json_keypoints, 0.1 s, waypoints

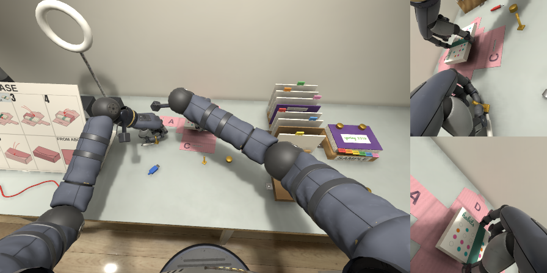R 617 0 846, -5 -26 -97, 99 -17 0, 50, tips 14 2 125, 15 88 124, 6 45 63, -10 43 56, -22 42 51. L 549 170 816, 0 0 -100, -43 90 0, 0, tips 18 -36 106, 19 -53 108, 7 -45 63, -10 -43 55, -22 -42 51. Base. Camera 124 -2 1408, 59 -2 -81, -3 -100 0
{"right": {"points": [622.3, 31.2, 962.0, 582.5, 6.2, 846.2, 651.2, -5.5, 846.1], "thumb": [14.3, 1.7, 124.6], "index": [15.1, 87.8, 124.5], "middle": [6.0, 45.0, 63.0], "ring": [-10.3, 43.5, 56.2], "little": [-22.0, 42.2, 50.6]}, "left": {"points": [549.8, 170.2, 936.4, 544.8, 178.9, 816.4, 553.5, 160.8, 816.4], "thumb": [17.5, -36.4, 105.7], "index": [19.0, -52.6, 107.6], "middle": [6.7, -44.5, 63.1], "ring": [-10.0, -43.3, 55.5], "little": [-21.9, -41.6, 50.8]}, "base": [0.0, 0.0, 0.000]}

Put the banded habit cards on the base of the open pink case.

{"right": {"points": [622.2, 31.3, 962.7, 589.5, 5.1, 847.0, 644.0, -4.2, 846.8], "thumb": [14.3, 13.8, 124.9], "index": [16.4, 76.1, 124.3], "ring": [-10.5, 42.8, 56.0], "little": [-21.2, 41.1, 51.7]}, "left": {"points": [549.6, 170.0, 936.5, 544.5, 179.3, 816.5, 553.5, 160.0, 816.5], "thumb": [18.2, -33.1, 105.9], "index": [18.9, -55.8, 107.1], "middle": [6.7, -44.6, 63.1], "ring": [-10.2, -43.7, 55.3], "little": [-21.0, -40.2, 52.1]}}
